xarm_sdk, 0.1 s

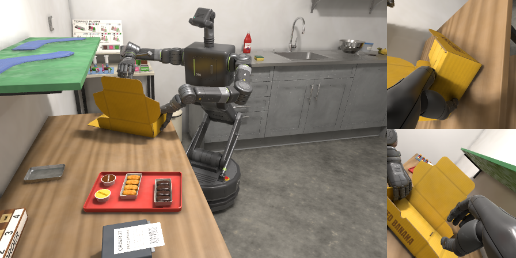R 535 -244 204, 39 17 -91, 82 38 42, 31, tips 15 24 125, 21 69 125, 4 70 125, -12 71 122, -28 72 109. L 640 6 29, 33 -10 -94, 11 99 -7, 3, tips 16 -43 122, 21 -63 125, 4 -60 124, -12 -58 122, -28 -60 109. Base. Camera 1689 670 595, -82 -38 -42, -43 90 2
right.set_servo_cartesian([534.7, -243.5, 203.7, 155.1, 0.5, 114.6])
right.set_gripper_position(276)
right.move_thumb(14.8, 23.7, 124.9)
right.move_index(20.8, 69.5, 125.4)
right.move_middle(4.1, 70.1, 125.2)
right.move_ring(-12.4, 70.7, 121.9)
right.move_little(-27.6, 72.3, 109.3)
left.set_servo_cartesian([640.3, 6.4, 29.1, -175.8, 19.6, 174.9])
left.set_gripper_position(27)
left.move_thumb(16.2, -43.3, 122.3)
left.move_index(20.8, -62.5, 124.9)
left.move_middle(3.7, -60.2, 124.5)
left.move_ring(-12.1, -58.4, 121.5)
left.move_little(-27.8, -59.9, 109.0)
base.move(0.0, 0.0, 0.0)

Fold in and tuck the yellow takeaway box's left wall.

right.set_servo_cartesian([534.4, -242.8, 203.3, 155.1, 0.5, 114.6])
right.set_gripper_position(273)
right.move_thumb(14.8, 23.5, 124.9)
right.move_index(20.8, 69.4, 125.5)
right.move_middle(4.1, 69.6, 125.3)
right.move_ring(-12.4, 70.6, 121.9)
right.move_little(-27.5, 72.1, 109.3)
left.set_servo_cartesian([638.7, 7.6, 29.9, -175.6, 19.6, 174.9])
left.set_gripper_position(3)
left.move_thumb(17.2, -68.3, 109.3)
left.move_index(20.3, -47.9, 119.8)
left.move_middle(4.3, -50.7, 120.3)
left.move_ring(-11.7, -54.8, 120.3)
